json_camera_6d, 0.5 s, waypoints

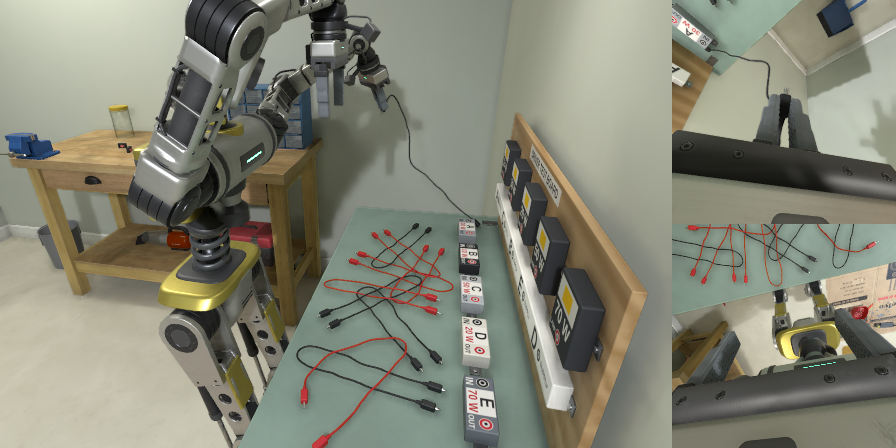R -8 -241 838, 3 90 44, -24 44 -87, 110. L 148 -378 1319, 37 72 59, -42 -44 80, 12. Base. Camera 1474, -3 -90 -44
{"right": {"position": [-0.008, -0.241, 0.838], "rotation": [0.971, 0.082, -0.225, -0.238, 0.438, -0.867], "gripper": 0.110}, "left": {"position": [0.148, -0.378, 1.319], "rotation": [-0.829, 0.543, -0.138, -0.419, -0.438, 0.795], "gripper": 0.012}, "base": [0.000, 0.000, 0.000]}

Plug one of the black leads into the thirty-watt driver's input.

{"right": {"position": [-0.008, -0.240, 0.837], "rotation": [0.971, 0.082, -0.225, -0.238, 0.438, -0.867], "gripper": 0.110}, "left": {"position": [0.101, -0.422, 1.304], "rotation": [-0.799, 0.573, -0.184, -0.462, -0.389, 0.797], "gripper": 0.000}, "base": [0.000, 0.000, 0.000]}
